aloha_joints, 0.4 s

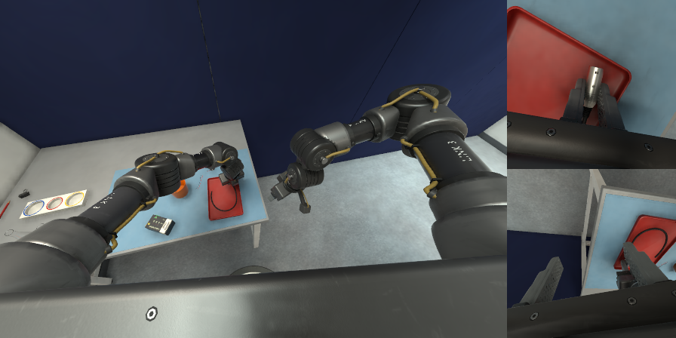R joints 86 23 -108 128 -71 -32 161, 424 -126 1019, 27 15 -95, -51 86 -1, 82. L joints 62 1 -95 51 -61 -35 -22, 596 81 841, 28 13 -95, 40 -92 0, 17. Torso joints 901. Base. Camera 124 -5 1588, 59 -4 -81, -6 -100 0
[1.080, 0.017, -1.655, 0.892, -1.062, -0.618, -0.386, 0.16, 1.506, 0.406, -1.892, 2.240, -1.232, -0.560, 2.808, 0.74, 0.901, 0.000, 0.000, 0.000]

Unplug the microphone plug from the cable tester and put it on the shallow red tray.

[1.078, 0.015, -1.658, 0.885, -1.053, -0.616, -0.392, 0.29, 1.506, 0.407, -1.892, 2.239, -1.231, -0.559, 2.806, 0.74, 0.901, 0.000, 0.000, 0.000]
